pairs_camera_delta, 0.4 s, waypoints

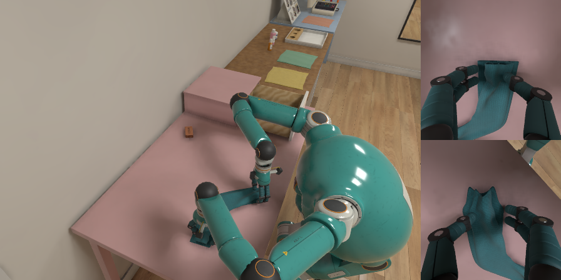R 194 218 1193, -2 77 64, 27 62 -74, 49, tips 0 -34 145, 12 32 146, -12 32 147. L -17 343 1037, -3 77 64, -94 -23 24, 43, tips 0 31 145, 12 -29 146, -12 -29 146. Base. Camera 949, 2 -77 -64

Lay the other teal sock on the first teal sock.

R: position x=+0 y=-6 z=-4 grip=+1 thumb thumb_x=+0 thumb_y=+0 thumb_z=+0 index index_x=+0 index_y=+0 index_z=+0 middle middle_x=+0 middle_y=+0 middle_z=+0 | L: position x=-5 y=-24 z=-33 rotation rx=-0.1 ry=+6.7 rz=+5.7 thumb thumb_x=+0 thumb_y=+0 thumb_z=+0 index index_x=+0 index_y=+0 index_z=+0 middle middle_x=+0 middle_y=+0 middle_z=+0 | base forward=+0 left=+0 turn_left=+0.0
